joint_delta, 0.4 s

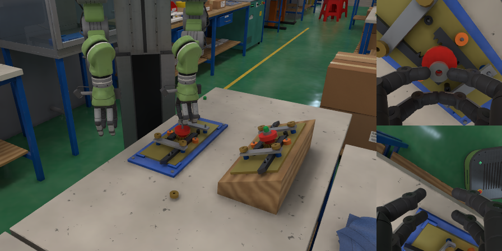R joints -5 -18 71 61 118 151 -51, 478 -162 99, 0 0 -100, -99 11 0, 34, tips 19 -25 147, 18 25 147, -18 26 147, -18 -25 147. L joints -14 -33 88 50 49 -133 69, 441 105 80, 0 0 -100, -100 -9 0, 19, tips 18 16 131, 18 -18 131, -18 -6 131, -18 5 131. Torso joints 708. Base. Camera 1471 -79 598, -88 16 -45, 18 98 0

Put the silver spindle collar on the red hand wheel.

R500500500500500500500501t500500500i500500500m500500500r500500500 L502501489504493511490485t500492496i497514493m500511493r500488493 B500500500
